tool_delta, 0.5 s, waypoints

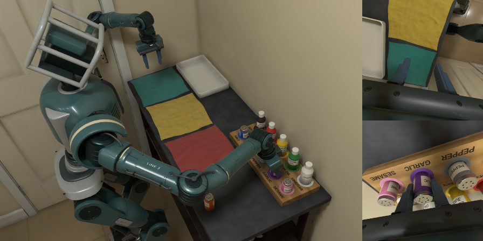R 240 1035 781, 32 94 10, -32 0 95, 35. L -216 841 1261, 1 100 0, -92 1 -39, 50. Base. Camera 1897, -8 69 72, 99 11 0

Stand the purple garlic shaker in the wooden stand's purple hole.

R503500509500500500495 L500500500 B500500500
